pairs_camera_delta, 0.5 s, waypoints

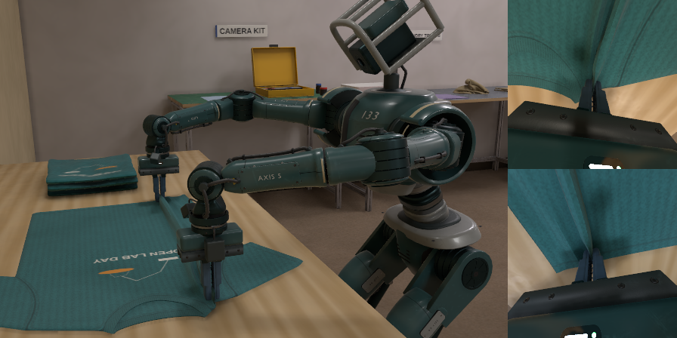R -272 82 1547, 0 97 23, -95 7 -30, 4. L -77 223 971, 2 97 23, 95 -9 30, 4. Base. Camera 1269, -1 -97 -24

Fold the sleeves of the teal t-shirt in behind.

R: position x=+5 y=-39 z=-10 rotation rx=+0.4 ry=-0.1 rz=+0.0 grip=-2 | L: position x=+5 y=-39 z=-10 rotation rx=-0.1 ry=+0.0 rz=+0.2 grip=-3 | base forward=+0 left=+0 turn_left=+0.0
